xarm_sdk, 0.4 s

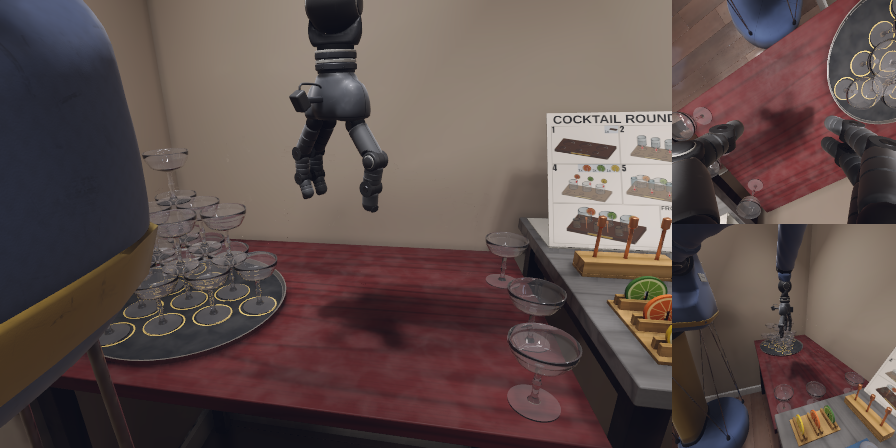R 585 -190 284, 0 0 -100, 57 82 0, 104, tips 0 -64 177, 15 62 178, -15 62 178. Camera -13 -315 446, 92 20 -34, 21 -98 -3
arm.set_servo_cartesian([584.7, -190.1, 283.5, 179.9, 0.1, 145.5])
arm.set_gripper_position(579)
arm.move_thumb(0.0, -64.1, 176.6)
arm.move_index(15.2, 62.0, 178.2)
arm.move_middle(-15.2, 62.1, 178.1)

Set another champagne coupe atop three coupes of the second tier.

arm.set_servo_cartesian([554.5, -281.6, 252.6, 180.0, 0.2, 141.7])
arm.set_gripper_position(581)
arm.move_thumb(0.0, -64.4, 176.5)
arm.move_index(15.2, 62.3, 178.2)
arm.move_middle(-15.2, 62.5, 178.0)
